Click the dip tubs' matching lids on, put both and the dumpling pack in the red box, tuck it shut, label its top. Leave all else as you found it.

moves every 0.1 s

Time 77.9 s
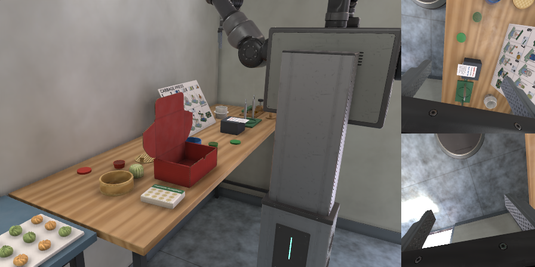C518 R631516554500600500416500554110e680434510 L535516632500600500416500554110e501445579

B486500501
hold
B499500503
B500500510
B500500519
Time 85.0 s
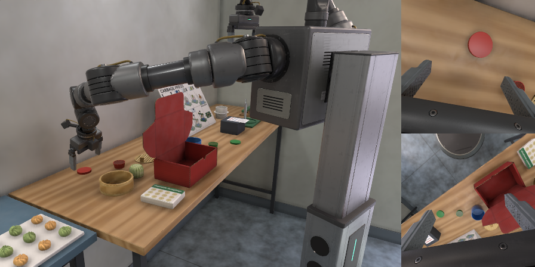C518 R537516540500600500423500437110e594435572 L388618526477592531553485584110e437533456

L493491522494515512500
L495493516495511509500e500492517
L496494511497507506500
L498496506499504503500
hold
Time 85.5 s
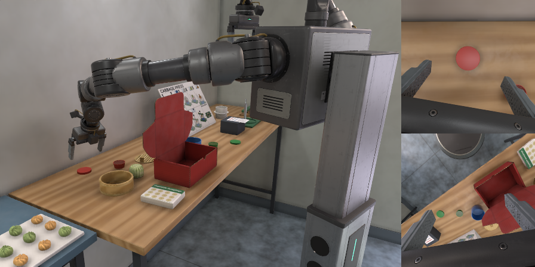C518 R537516540500600500423500437110e594435572 L386615533469591529568500573110e437530464

hold
hold
L500500500
R501501501500501500470
R503513511498511500500
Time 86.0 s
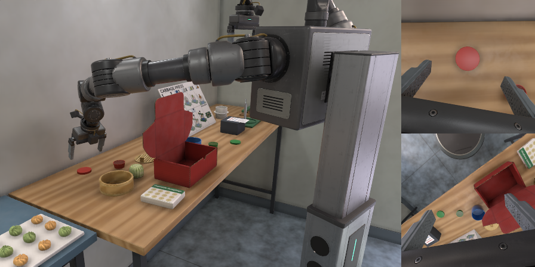C518 R537517540500600500421500438110e594435572 L386615534469591529568499573110e437530464

R505528524496525500500
R507538533494533501500
R507540536494534501500
R508540535494534500500
R508539533495535500500
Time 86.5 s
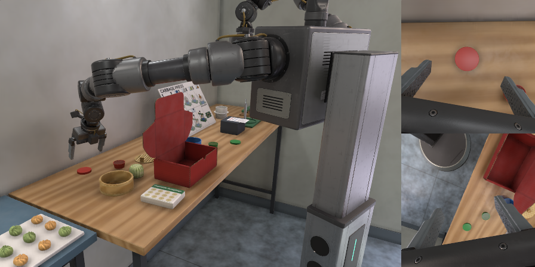C518 R540537557497599490400496493080e595448594 L386615534469591529568500573110e437530464

R507538532495535501500e512530536
R507539533495535501500e514530534
R507539534495534501500
R507539535495534501500
R507539535495534501500
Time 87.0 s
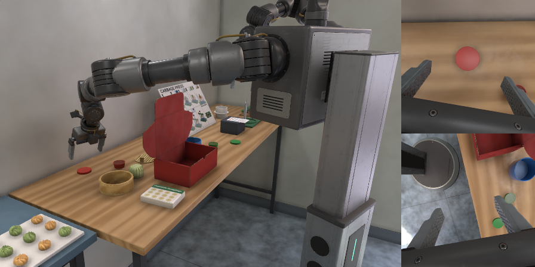C518 R543557575488598486416498553080e602465613 L386615534469591529568500573110e437530464

R506539535495534501500
R505539535496535503500
R505539536499535505500e521532519
R506539536500534505500e519530516
R506539537500534505500e517532514
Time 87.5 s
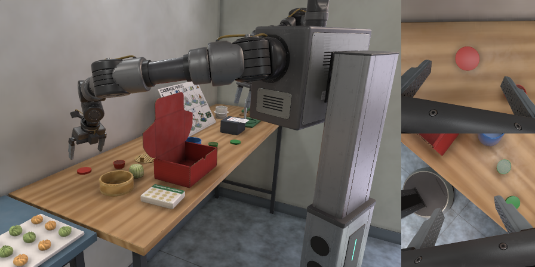C518 R546578593475596492463498593080e612484625 L386615534469591529568500573110e437530464

R506539537501535506500e517533513
R506539538501535506500e515533511
R506538537501534506500e513532509
R507538538501534506500e510533507
R507537537501534506500e507531505
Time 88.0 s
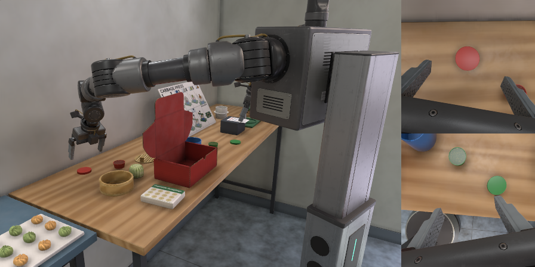C518 R549599613466593512526497597080e619501630 L386615534469591529568500573110e437530464

R506536536501533506500
R506532532501529505500
R505526526500523504500
R503520519500517503500
R503514514501513502500
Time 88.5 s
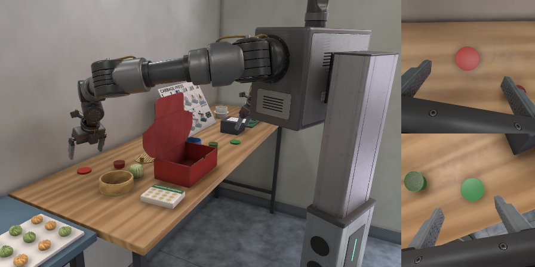C518 R552613627469591527565500576080e621514631 L386615534469591529568500573110e437530464

R501508508501508502500
hold
hold
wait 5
R500499500
hold
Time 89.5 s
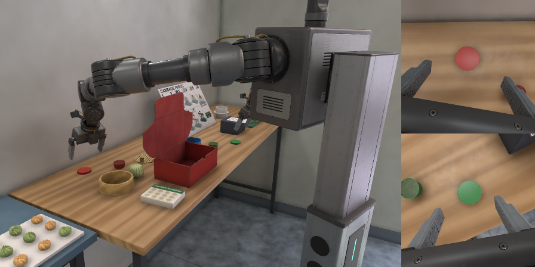C518 R552615628469590529568500573080e621516631 L386615534469591529568499573110e437530464

hold
hold
R496513504500500500494 L496513504499500500464
R491527509 L491526509
R490534511500500499500e485520497 L489533512
R490532511e485519496 L488531512
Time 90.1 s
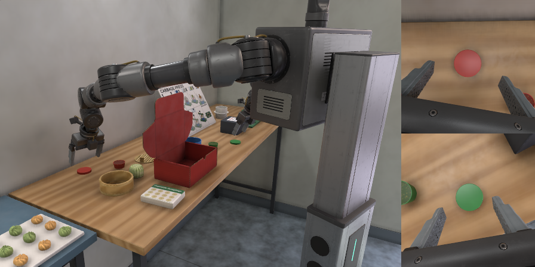C518 R549623631469591529568500573074e617522631 L383623536470591528569500573095e439535472

R492527508 L491527508
R495522505 L494522505
R497516504 L496516504
R498513503 L497514503500499501500
R498508502
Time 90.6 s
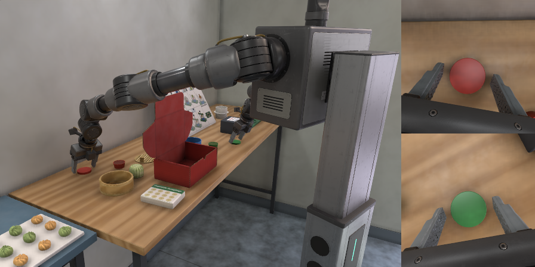C518 R546634634469591529568500573074e613530629 L379634539469591528568500573074e445544485

L499504500
hold
R501499499500500500460 L501500499500500500460
R501499500500500500460 L501499500500500500460
R500500501500500500460 L500499501500500500460
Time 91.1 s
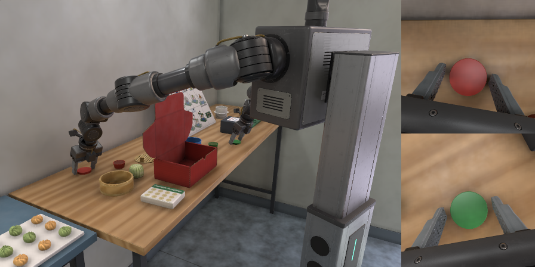C518 R546635634469591529568500573064e613531629 L379635539469591528568500573061e446545486

R500500501500500500460 L500499501500500500460
R500500500500500500490 L500500500500500500490
R500500499500500500490 L500500500500500500490
R500500499500500500490 L500500500500500500490
hold
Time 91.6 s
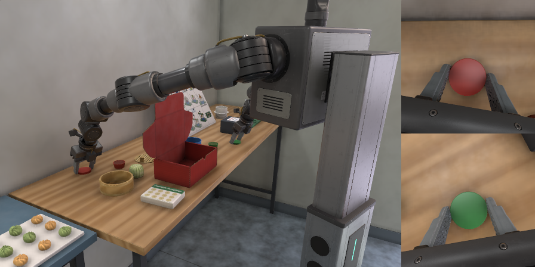C518 R546635634469591529568500573056e613531629 L379635540469591528568500573056e446545487

hold
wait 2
R498480498 L505478499500502500500
R495462493500498500500 L513459499500505500500
R487460480500494500500 L529459496500512500500
R479472467500491500500e481482498 L547474495500519500500
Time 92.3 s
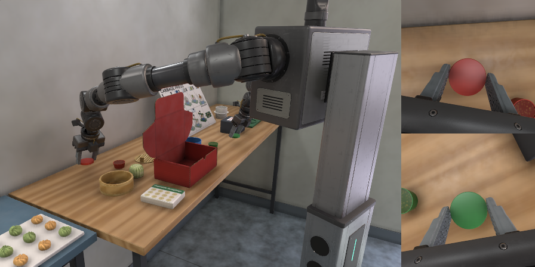C518 R544624631468591528565500576056e613523630 L385624540471591530574501568056e439536473

R474482462500489500500e473487495 L556484495501523499500
R474487464500489500500 L554488497501523499500
R477490469499491500500 L547490497500520499500
R482491475499492500500 L540491498500516499500
R487493480500494500500 L532493498500513499500
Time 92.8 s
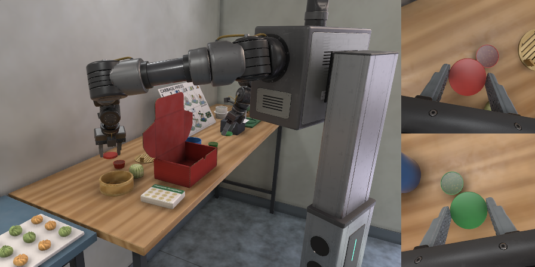C518 R531617613464591521551500586056e601519627 L410617538483590539593501538056e436530456

R490494484500495500500 L524495498500510499500
R493497491 L513497499
R497499497 L505499500
L501500500
hold
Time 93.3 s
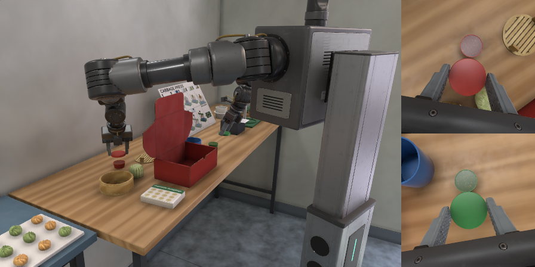C518 R529615609463591520547500588056e597518626 L417615538488591541596500529056e436529453

hold
hold
hold
hold
hold
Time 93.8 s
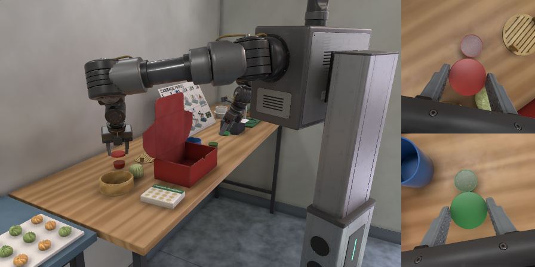C518 R529615609463591520547500588056e598518626 L417615538488591541596500529056e436529453

R491507505 L497507510
R482514510 L495513521
R477518512 L493518528
R477518513 L493518527499500501500
R480518511 L494518523
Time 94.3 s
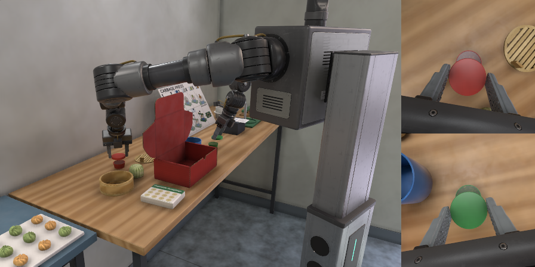C518 R519623614463591519547500588056e592524623 L414623549488591540596500529056e438534465

R485516508501499501500 L496516519
R492515504e492510495 L498516511
R497514502 L499514504
R500509500 L499508500
L500503500
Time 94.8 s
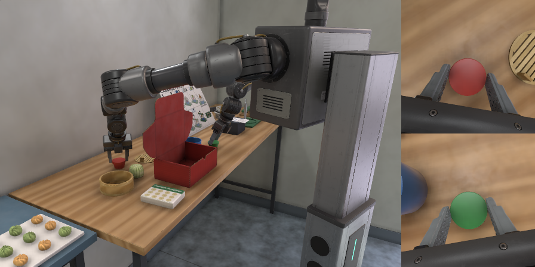C518 R516630616462590520547500588056e589529621 L412630553487591540596500529056e440538473

hold
hold
hold
hold
R500503500 L500503499
R500506500 L500507499
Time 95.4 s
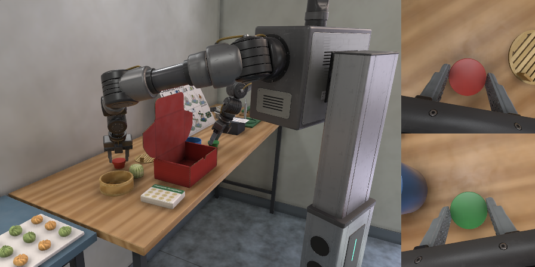C518 R516630616462590520547500588056e589529621 L413630553487591540596501529056e440539473

R500509500500500499500 L500509500
R500508501 L500508501
R500508501 L500508500500501499500
R500508501499500499500
hold
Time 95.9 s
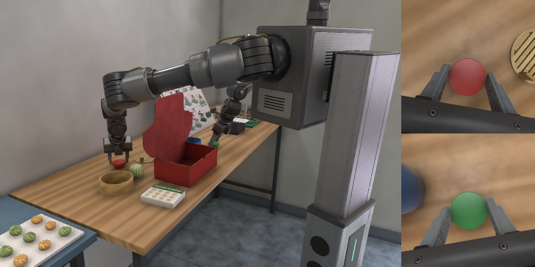C518 R516631616462590520547500588056e588531620 L413631553488590541596500529056e440540473

hold
R506485497 L502485494
R513465493 L504466486e489474477
R520459489 L505459477
R528470483 L510469468
